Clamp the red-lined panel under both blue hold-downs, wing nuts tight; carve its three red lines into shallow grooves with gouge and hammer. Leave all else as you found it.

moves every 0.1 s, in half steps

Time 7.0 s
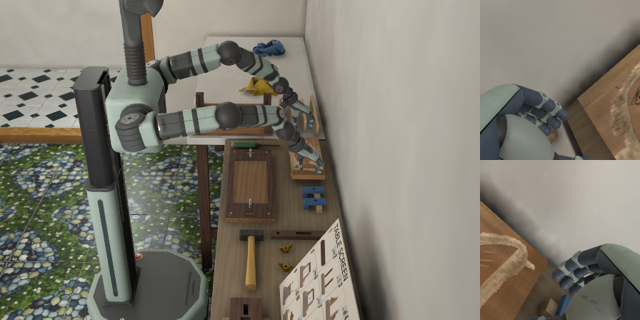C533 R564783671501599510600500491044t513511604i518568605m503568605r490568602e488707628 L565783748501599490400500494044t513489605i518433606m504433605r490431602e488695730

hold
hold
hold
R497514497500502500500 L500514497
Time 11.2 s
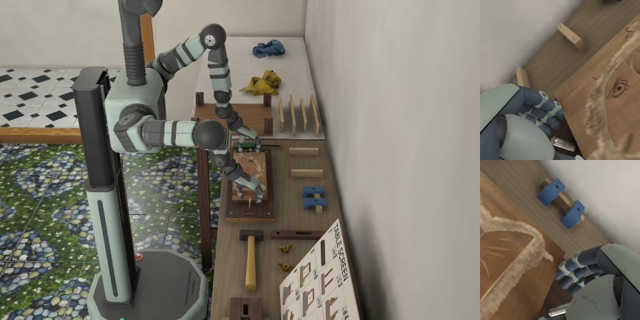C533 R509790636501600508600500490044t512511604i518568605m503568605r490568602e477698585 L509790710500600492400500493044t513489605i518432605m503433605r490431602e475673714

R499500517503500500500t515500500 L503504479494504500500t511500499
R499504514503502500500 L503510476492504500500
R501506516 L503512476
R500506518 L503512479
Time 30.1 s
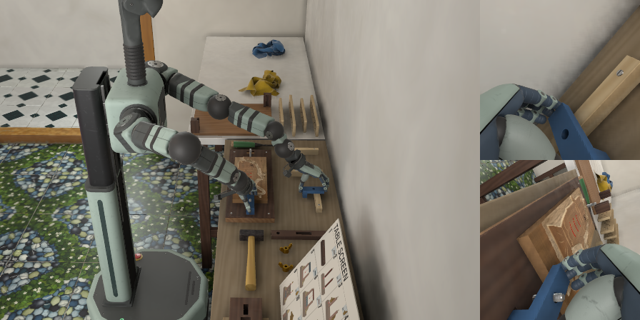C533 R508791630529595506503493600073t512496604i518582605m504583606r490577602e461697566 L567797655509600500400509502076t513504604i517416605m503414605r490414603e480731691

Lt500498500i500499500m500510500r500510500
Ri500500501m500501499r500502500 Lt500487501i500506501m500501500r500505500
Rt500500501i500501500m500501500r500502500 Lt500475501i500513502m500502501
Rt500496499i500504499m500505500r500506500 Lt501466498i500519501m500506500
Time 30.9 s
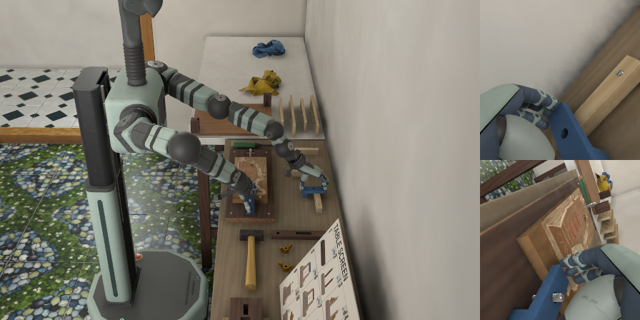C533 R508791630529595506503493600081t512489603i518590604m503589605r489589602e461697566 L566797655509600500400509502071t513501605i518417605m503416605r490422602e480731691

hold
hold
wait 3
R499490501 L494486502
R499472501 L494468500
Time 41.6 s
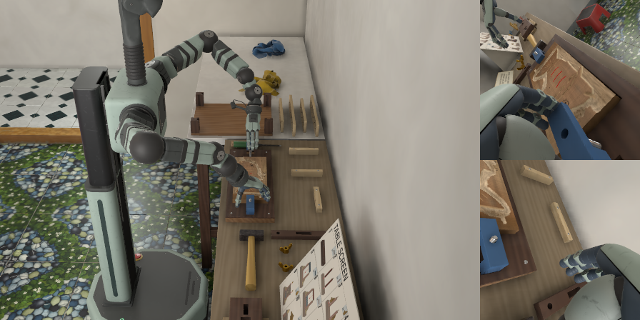C533 R509771606501600501587499549081t513490603i518589604m503590605r489590602e437691556 L509784715500600492501508600071t513501604i517417605m504417605r490422602e465704782

hold
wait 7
Lt500471498i500521501
hold
hold
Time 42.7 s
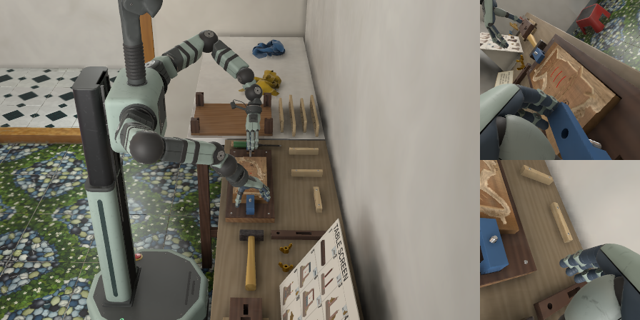C533 R509771606501600501587499549081t513490603i518589604m503590605r489590602e437691556 L509784715500600492501508600071t513501604i518417605m504417605r490422602e465704782

hold
hold
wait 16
Lt502471498i499521501m499509500
hold
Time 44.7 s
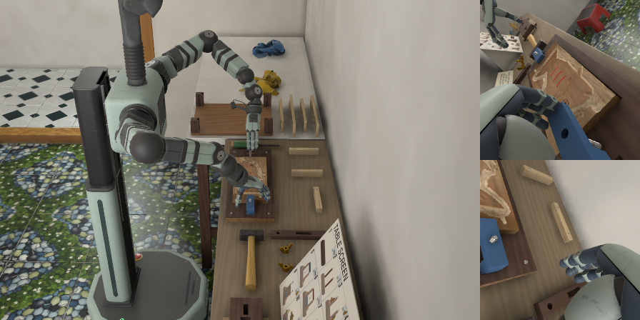C533 R509771606501600501587499549081t513490603i518589604m503590605r489590602e437691556 L509784715500600492501508600071t513501604i518418605m503417605r490422602e465704782

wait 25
Lt501471498i499522501m501509500
hold
hold
hold
hold
hold
hold
hold
hold
hold
hold
hold
hold
hold
hold
hold
hold
hold
hold
hold
Lt500471498
hold
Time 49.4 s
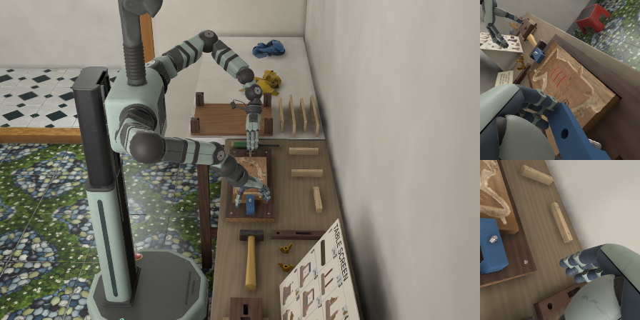C533 R509771606501600501587499549081t513490603i518589604m503590605r489590602e437691556 L509784715500600492501508600071t513501604i517418605m503417605r490422602e465704782

hold
hold
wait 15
Lt502471499m500509501
hold
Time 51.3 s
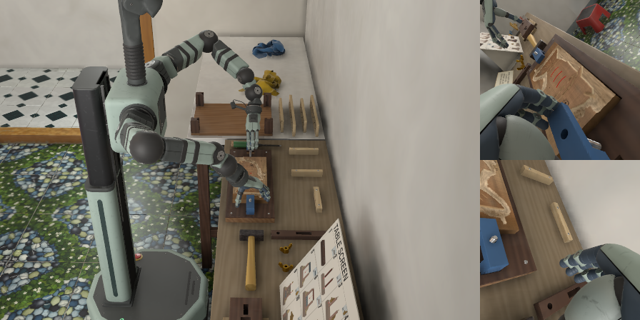C533 R509771606501600501587499549081t513490603i518589604m503590605r489590602e437691556 L509784715500600492501508600071t512501604i517418605m503417605r490422602e465704782

hold
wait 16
Lt503471498
hold
hold
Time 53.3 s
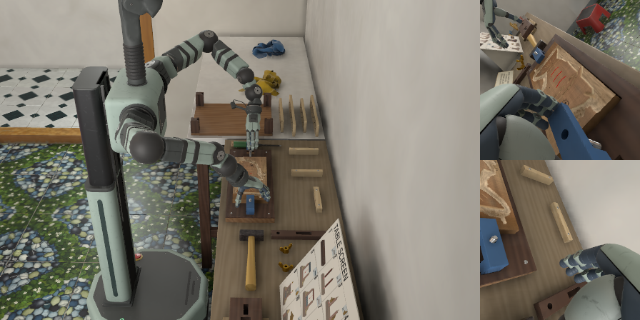C533 R509771606501600501587499549081t513490603i518589604m503590605r489590602e437691556 L509784715500600492501508600071t513502604i517418605m503417606r490422602e465704782

hold
hold
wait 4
Lt500471498i500522501
hold
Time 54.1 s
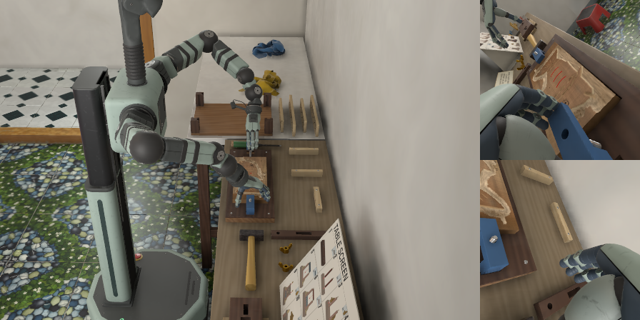C533 R509771606501600501587499549081t513490603i518589604m503590605r489590602e437691556 L509784715500600492501508600071t514502604i517418605m503417606r490422602e465704782

hold
hold
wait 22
Lt500471498
hold
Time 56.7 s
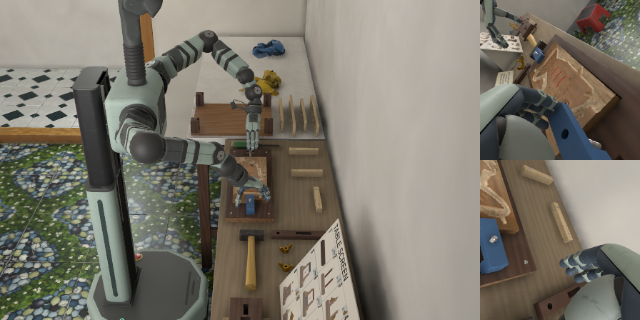C533 R509771606501600501587499549081t513490603i518589604m503590605r489590602e437691556 L509784715500600492501508600071t513501604i518418605m503417606r490422602e465704782

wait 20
Lt502471499i499523501
hold
hold
hold
hold
hold
hold
hold
hold
hold
hold
hold
hold
hold
Lt503470499i499521501m500507500
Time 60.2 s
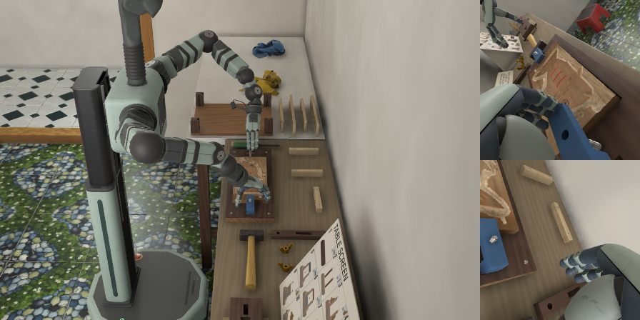C533 R509771606501600501587499549081t513490603i518589604m503590605r489590602e437691556 L509784715500600492501508600071t512502604i517419605m503418606r490422602e465704782

hold
hold
hold
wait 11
Lt501470499i500522501
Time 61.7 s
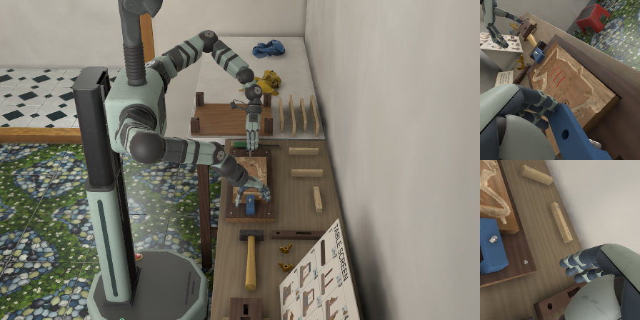C533 R509771606501600501587499549081t513490603i518589604m503590605r489590602e437691556 L509784715500600492501508600071t513502604i517418605m503418606r490422602e465704782

hold
hold
hold
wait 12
Lt500470498m501507499
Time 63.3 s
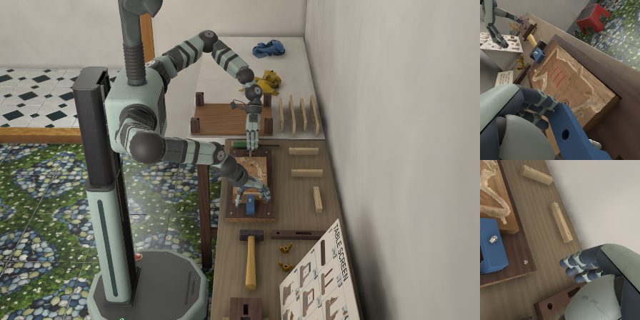C533 R509771606501600501587499549081t513490603i518589604m503590605r489590602e437691556 L509784715500600492501508600071t513502604i518418605m503418606r490422602e465704782

hold
hold
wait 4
Lt503471499
hold
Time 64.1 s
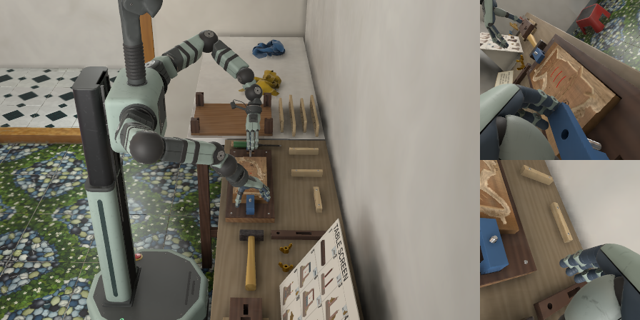C533 R509771606501600501587499549081t513490603i518589604m503590605r489590602e437691556 L509784715500600492501508600071t512502604i518418605m504417605r490422602e465704782

hold
hold
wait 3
Lt503470499i498522501
hold
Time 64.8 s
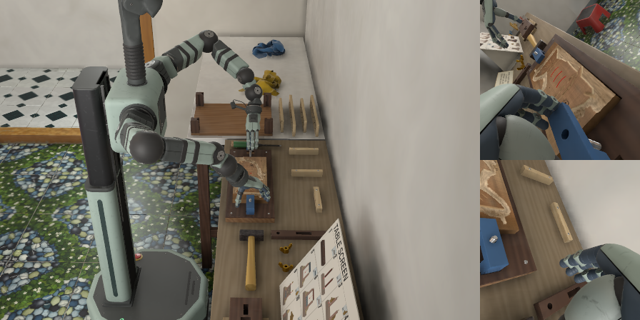C533 R509771606501600501587499549081t513490603i518589604m503590605r489590602e437691556 L509784715500600492501508600071t513502604i518418605m504417605r490422602e465704782

hold
hold
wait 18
Lt501471499i500522501m499508501
hold
